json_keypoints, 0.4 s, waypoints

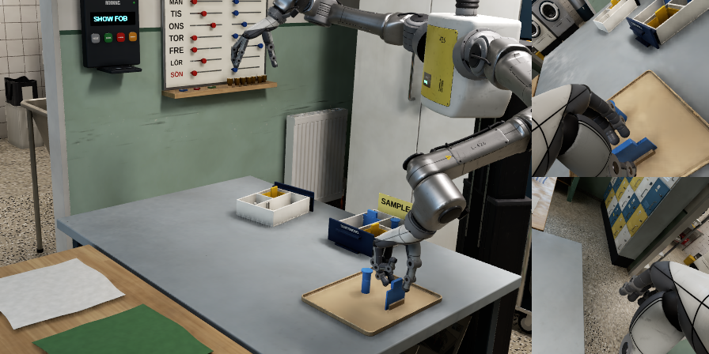R 636 -200 409, 0 0 -100, 100 0 0, 104, tips 9 -10 133, 25 112 135, 7 113 135, -11 113 131. L 440 640 63, -4 6 -100, -53 85 7, 30, tips 15 -27 134, 26 -74 135, 7 -74 135, -11 -43 71. Base. Camera 924 1846 676, -15 -94 -29, -99 15 3
{"right": {"points": [636.4, -199.9, 529.0, 574.3, -200.1, 409.2, 698.0, -200.1, 408.9], "thumb": [8.8, -10.0, 133.1], "index": [24.9, 112.2, 134.9], "middle": [6.5, 112.7, 135.3], "ring": [-11.4, 113.1, 131.3]}, "left": {"points": [445.1, 632.5, 182.7, 426.8, 660.8, 64.9, 453.5, 618.3, 61.3], "thumb": [14.7, -27.4, 134.2], "index": [25.5, -74.0, 135.1], "middle": [6.6, -73.8, 135.0], "ring": [-10.7, -43.1, 71.5]}, "base": [0.0, 0.0, 0.000]}

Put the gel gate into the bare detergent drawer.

{"right": {"points": [636.4, -200.0, 529.3, 574.2, -200.0, 409.4, 697.9, -200.0, 409.1]}, "left": {"points": [444.9, 632.7, 182.8, 434.7, 648.3, 63.8, 445.3, 631.4, 62.4], "thumb": [19.8, -53.4, 129.2], "index": [24.5, -57.0, 129.1], "middle": [6.6, -59.8, 131.0], "ring": [-10.7, -43.0, 71.5]}, "base": [0.1, 0.0, 0.000]}
